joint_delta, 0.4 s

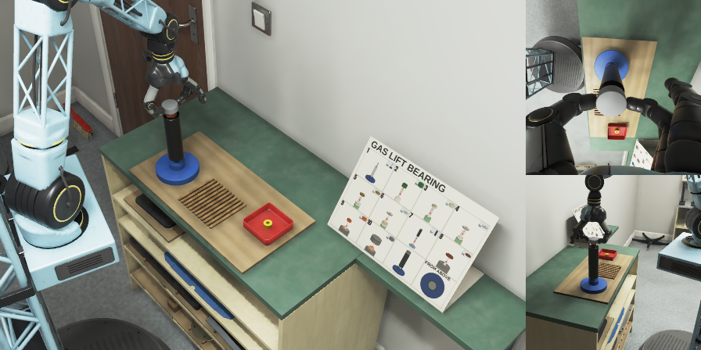R joints -34 13 2 123 -1 43 22, 479 301 1066, 2 1 -100, 96 27 2, 42, tips 0 -37 159, 30 94 176, 0 29 159, -30 95 176. Torso joints 528. Camera 26 -1191 2269, 33 64 -69, 89 -45 0

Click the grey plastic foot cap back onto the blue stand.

R502507501503502492498485t500507498i500500500m500486495r500500500
